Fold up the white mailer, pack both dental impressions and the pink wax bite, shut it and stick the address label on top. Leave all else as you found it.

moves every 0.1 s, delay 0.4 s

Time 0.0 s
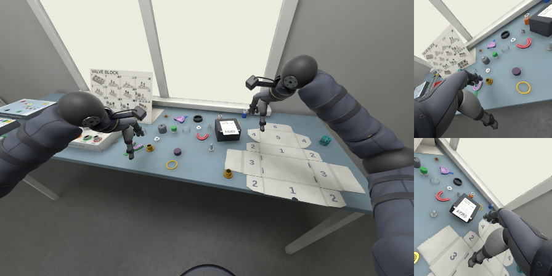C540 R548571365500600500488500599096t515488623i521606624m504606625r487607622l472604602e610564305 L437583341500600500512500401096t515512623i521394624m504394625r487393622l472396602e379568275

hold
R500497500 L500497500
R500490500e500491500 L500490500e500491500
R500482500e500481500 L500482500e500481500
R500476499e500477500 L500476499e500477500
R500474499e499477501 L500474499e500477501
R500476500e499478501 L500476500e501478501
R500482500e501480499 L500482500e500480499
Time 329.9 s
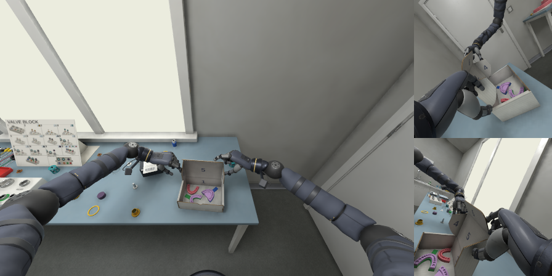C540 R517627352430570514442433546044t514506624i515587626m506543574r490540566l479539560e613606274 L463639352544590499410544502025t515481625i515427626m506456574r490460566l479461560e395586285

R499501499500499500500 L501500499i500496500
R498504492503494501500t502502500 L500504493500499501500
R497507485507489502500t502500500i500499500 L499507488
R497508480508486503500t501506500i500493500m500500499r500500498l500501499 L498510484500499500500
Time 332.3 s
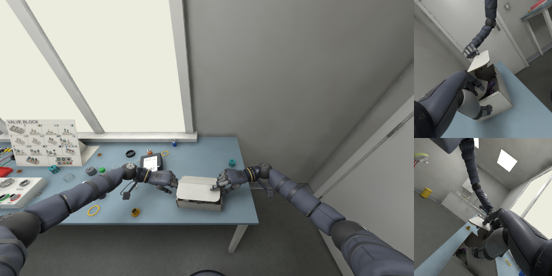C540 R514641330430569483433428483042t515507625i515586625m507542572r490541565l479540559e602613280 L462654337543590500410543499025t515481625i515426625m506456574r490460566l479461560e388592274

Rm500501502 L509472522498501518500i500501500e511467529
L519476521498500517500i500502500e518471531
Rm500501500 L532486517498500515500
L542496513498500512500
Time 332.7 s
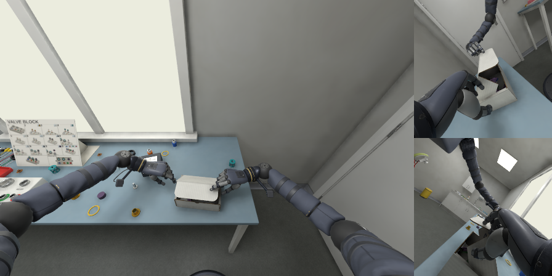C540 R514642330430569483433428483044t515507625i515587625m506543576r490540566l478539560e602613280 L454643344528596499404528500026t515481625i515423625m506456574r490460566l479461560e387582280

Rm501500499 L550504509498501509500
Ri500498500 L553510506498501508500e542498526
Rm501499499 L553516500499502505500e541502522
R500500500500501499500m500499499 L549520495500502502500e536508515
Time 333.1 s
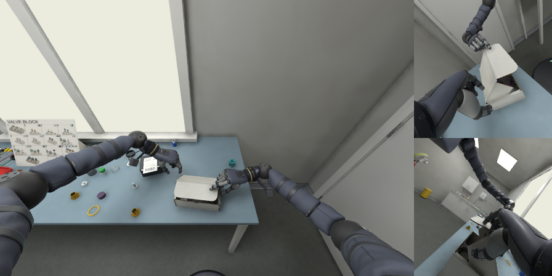C540 R514642330430569483433428483044t515507625i515588625m506544576r490540566l478539560e601613280 L463636351508600496400508500026t515481625i515425625m506456574r490460566l479461560e393573290

R501498498500507496500 L537522490500502501500e525512507
R503495496500513493500i500497500 L524520489e516512503
R504493494500516491500 L512513492e506507500
R503492494500516491500
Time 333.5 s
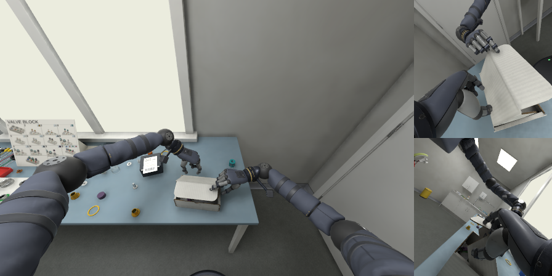C540 R513642330430569483433428483044t515507625i515588625m507544575r490540566l478539560e601613280 L484641353498600493400498502026t515481625i515425625m506456574r490460566l479461560e410573301

R503492495500516491500i499499500
R503492495500516491500i500501500 Lt502499499
R501492495500514490500
R499491494501511489500
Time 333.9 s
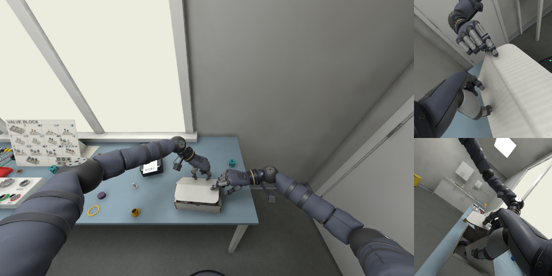C540 R515640329436577495424436496043t515507625i515586625m506543575r490540566l478539560e609610274 L494648350497600493400497503026t514482625i515425625m506456574r490460566l479461560e418577304

R495489492501506487500i500501500 Lt502499500
R492488491501501485500
R490488491501498483500 Lt501495500i500505500m500500499r500500499l500500499
R490488491500498482500 Lt501491499i501509499m500500497r500500497l501500497
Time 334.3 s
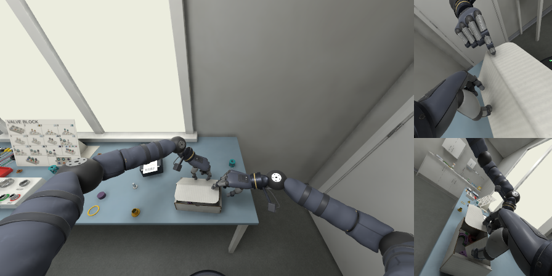C540 R516637327450586510415449515043t515507625i515586625m506543575r490540566l478539560e621599271 L494648350497600493400498503026t514481624i515425625m506456574r490460566l479461560e418577303

R489488491500498482500 Lt501501500i500499500m500500501r500500501l501500500
R487489491501498482500 Lt501504501r500500501l500500501
R476493493502497484500e469507535 Lt500507502i499493501m500500502
R464497496503498486500 Lt500504501i499498500
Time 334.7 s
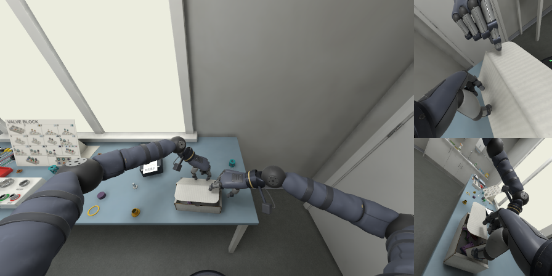C540 R513632323472595511405470513043t515507625i515587625m506543575r490540566l478539560e620593279 L494648350497600493400497503020t515478624i515429625m506456573r490460565l479461559e418577303

R453500497504498488500 L499500500
R451501498504498490500 Lt501501500i500501500
R467501499503498495500
R488500499t499502500 Lt501499499
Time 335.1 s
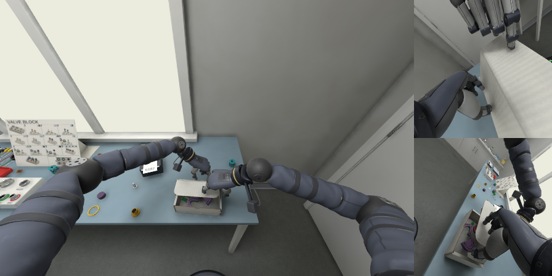C540 R504629320494599513401493509043t515506625i515587625m506543575r490540566l478539560e606596293 L494648350497600493400497503027t514482625i515424625m506456574r490460566l478461559e418577303

R500500499500500500500
R502500499 Lt501499500
Lt500499500
R499502500
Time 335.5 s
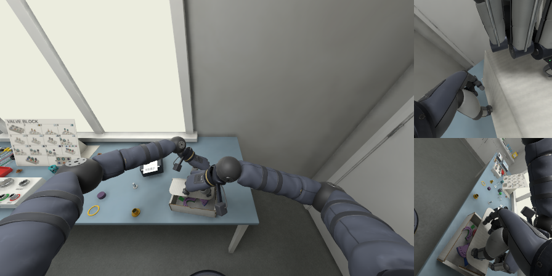C540 R492629320503598517400502507044t515506625i515587625m506543575r490540566l478539560e592600302 L494648349498600493400498503027t515482625i515425625m506456574r490460566l478461559e419577303

R496508497501502500500 L498500497500502499500
R494514494503503500500 L497499494500504500500
R493517491504504500500 L497498493500505500500
R493517492504504500500 L496497493500504500500
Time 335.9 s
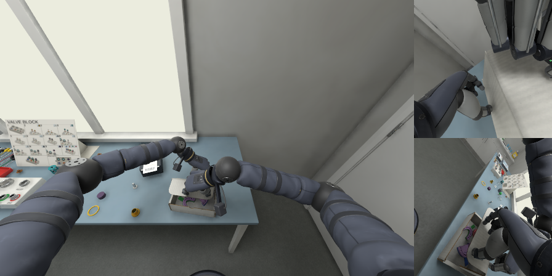C540 R491629320503598517400502507043t515507624i515587625m506543575r490540566l478539560e591600302 L494648350497600493400498503025t515481624i515425625m506456574r490460566l478461559e418577303

R494518493505503499500 L497498493500503500500
R496518494506501499500 L498500493
R499518494507500499500t501500500 L499500493
R500516495507500499500 L499500493
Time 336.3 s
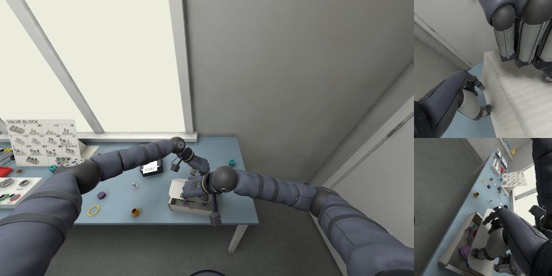C540 R489636317504598522401501513044t514506624i515587625m506543575r490540566l478539560e588605300 L493647347497600493400498509025t514481624i515425625m506456574r490460566l478461559e416577303

R500510496 Lt502501501
hold
hold
hold
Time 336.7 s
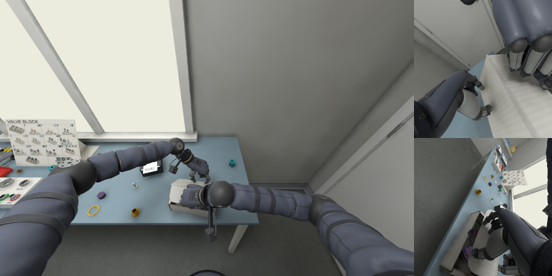C540 R488642315505595530401501514043t515507624i515587625m506543575r490540566l478539560e588609297 L492647344497600493401498511025t514481624i515425625m506456574r490460566l478461559e415577302

R500506502507500499500 L499501499t503501500
R500511504513500498500 L499502498
R500513506516500498500 L499503497
R500511509516501497500t499500500
R501511511516500497500 L500503497
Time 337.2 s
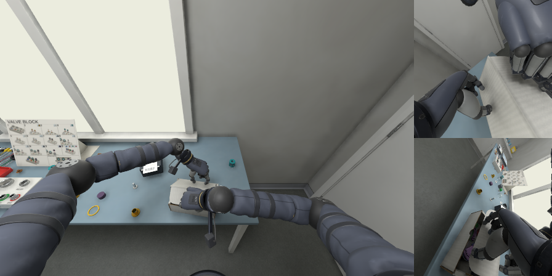C540 R488644314506594533401501514043t515507624i515587625m506543575r490540566l478539560e588611294 L492647344497600493401498511025t514481625i515425625m506456574r490460566l478461559e414577302

R502510513514500498500 L500503497
R502507510509500499500 L499503497t504502500
L499503497
Ri499500500
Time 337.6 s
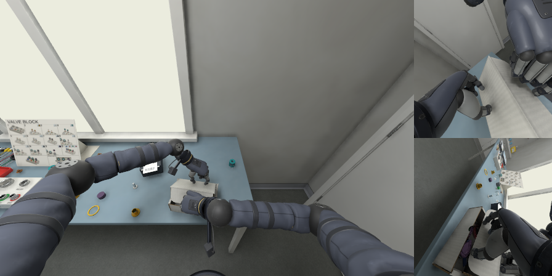C540 R488649318509584553401501514043t515507624i516586625m506543575r490540566l478539560e587615290 L492647344497600494401498510025t514481624i515425625m506456574r490460566l478461559e414577302

Lt505502500
hold
R500502500501500500500 L500504496
R500504499 L499506495i501500500
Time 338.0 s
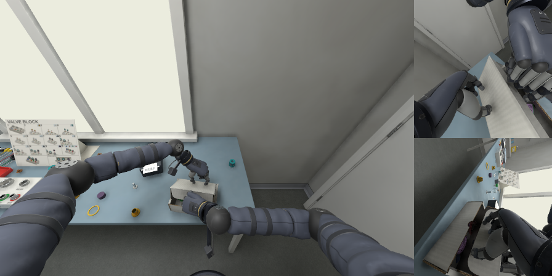C540 R488651321510578562401501514043t516507624i515587625m506543575r490540566l478539560e587615289 L492648343497600494401498510025t514481624i515425625m506456574r490460566l478461559e413577301

R500505498501500500500 L499507494
R499504499t498500499 L498507494t505501501
R499504499501500500500i499500500 L498507494
R500505499 L498507494t505500501
R500505499501500500500t498500500i498501500 L499507493i500499500
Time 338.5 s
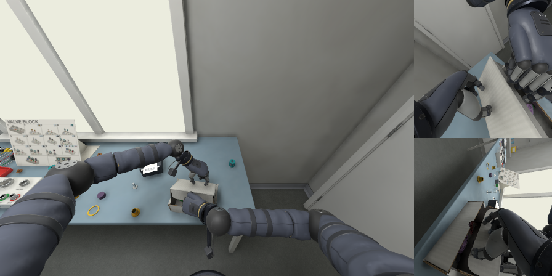C540 R489652321510577563401501514043t516507624i515587625m506543575r490540566l478539560e587616288 L492648343497600494401498510026t514482624i515426625m506457574r490460566l478461559e413577301

R500505499 L499508493
R500503500501500500500i499500500
hold
Rr500501500 Lt506500500
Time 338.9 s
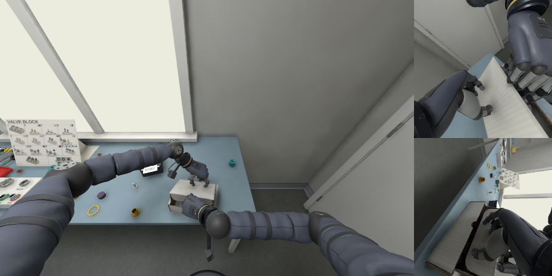C540 R488654320510576564401501514043t515507624i515587625m506543575r490540566l478539560e587617287 L491649341497600494401498510026t515481625i515425625m506456574r490460566l478461559e412578301

hold
R500498501499500500500
R500495493496500501500 L498507495i501499501
R501493485493500501500t499499501 L498508493
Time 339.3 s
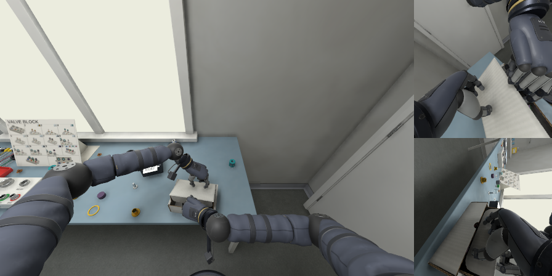C540 R488655319510575565401501513043t515507624i514587626m506543575r490540566l478539560e587618286 L491650341497600494401498510026t514482625i515425625m506456574r490460566l478461559e412578300

R505491480491501501500e505496502 L499507493t506500500e498500499
R511490481490501501500e511493501 L499507494t504500500e499500499
R521488485489501502500i501500500e522488498 L499508496500499500500e499502499
R531488489488502503500t501501500e533483495 L500511497t500499500
R538487491488503503500e540477494 L500512497t499500500
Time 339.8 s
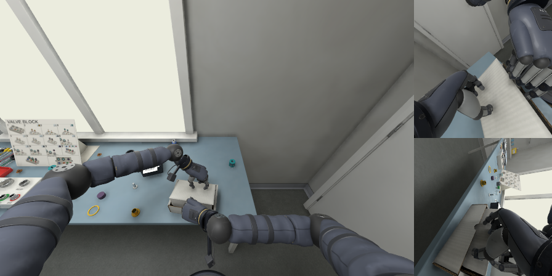C540 R489654315509579560401501513044t515507624i514587626m506543575r490541566l478539560e588618286 L491651339497600494401498510026t517482625i515425626m506457574r490460566l478461559e411579300

R542486492488503503500 L500512498t496500500
R543486493488503503500 L499511498t496500500
R540487493489503502500 L499511498i500500499
R525492495493502501500 L499509498t498500500i499500499
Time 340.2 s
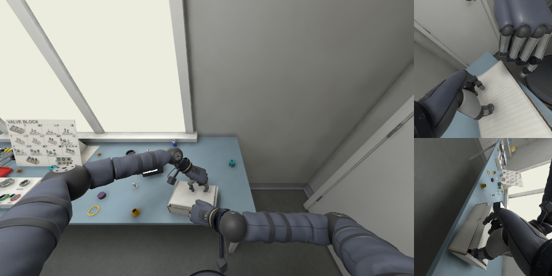C540 R499649309508588547401500516044t515506625i515587626m506543575r490541566l478539560e597613285 L491654338498600493400498509026t520481624i516425626m506457574r490460566l478461559e411579300

R508497499 L499506498
R500500502499500500500 L498497500
L498486501i500499501
L495472503
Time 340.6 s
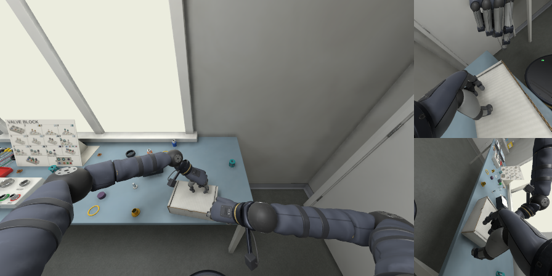C540 R516644306506595532402500520043t515507625i515587626m506543575r490541566l478539560e615600281 L491657338499600494400499509025t516481624i515426625m506456574r490460566l478461559e411581299

R500500499 L489467503501500500500e485478499
L473475505501499500500
L458487507502498499500
L449493509502498499500
